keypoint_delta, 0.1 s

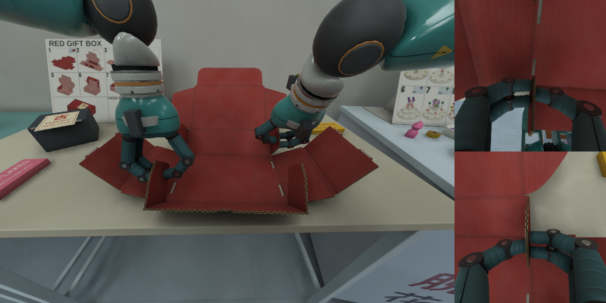R 120 194 318, -4 85 52, 100 3 3, 0, tips 0 -10 128, 12 6 129, -12 5 130. L -118 201 202, 0 99 -12, 100 0 0, 0, tips 0 10 129, 12 -4 131, -12 -5 129. Base. Head 0 35. Camera 245, 0 57 82, 100 0 0

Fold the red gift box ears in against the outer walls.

R498514482500498502500498502t500514491i500491494m500486492 L501508500505502529496502528t500485490i500512493m500513492 B500500500
